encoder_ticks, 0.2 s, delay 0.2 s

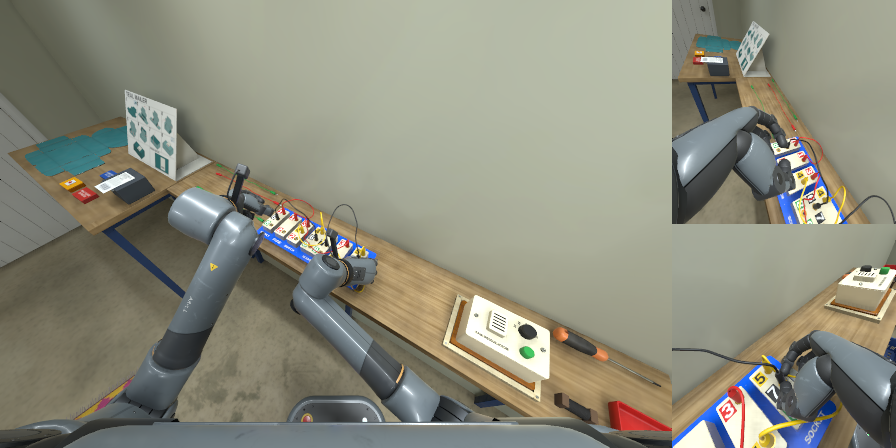R joints 4 -2 -47 96 -45 -103 152, 494 -68 50, 66 4 -75, -12 -98 -16, 0, tips 14 35 109, 25 55 108, 6 44 68, -13 41 60. L joints 7 22 -18 135 1 -89 97, 545 178 227, 46 -55 -70, -64 -75 16, 7, tips 17 -30 108, 25 -63 109, 6 -44 75, -13 -40 67. Torso joints 719. Base. Head 0 48. Camera 129 0 622, 67 0 -74, 0 -100 0
2099,2026,1517,3140,1534,872,3779,0,14,35,109,25,55,108,6,44,68,-13,41,60,2124,2296,1848,3581,2061,1038,3149,7,17,-30,108,25,-63,109,6,-44,75,-13,-40,67,719,0,0,2048,2047,2593

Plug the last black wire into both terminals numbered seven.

2109,2040,1504,3171,1525,864,3783,7,17,30,107,26,63,108,6,44,74,-13,41,66,2125,2296,1848,3580,2062,1038,3149,7,17,-30,107,25,-63,109,6,-43,74,-13,-40,67,719,0,0,2048,2047,2593
